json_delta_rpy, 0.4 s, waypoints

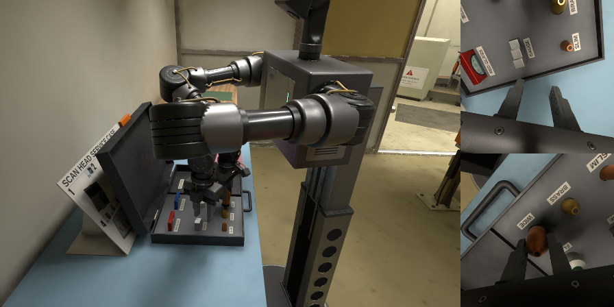R 279 -28 78, 0 0 -100, 68 74 0, 29. L 380 121 120, 0 0 -100, -74 68 0, 38. Base. Camera 458 786 697, -20 -86 -47, -98 21 3

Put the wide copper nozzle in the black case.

{"right": {"position": {"x": 0.4, "y": -0.8, "z": -3.5}, "rotation": {"roll": -0.3, "pitch": -0.1, "yaw": -0.2}, "grip": 0.01}, "left": {"position": {"x": 0.0, "y": -0.2, "z": 0.0}}, "base": {"forward": 0.2, "left": 0.0, "turn_left": 0.1}}
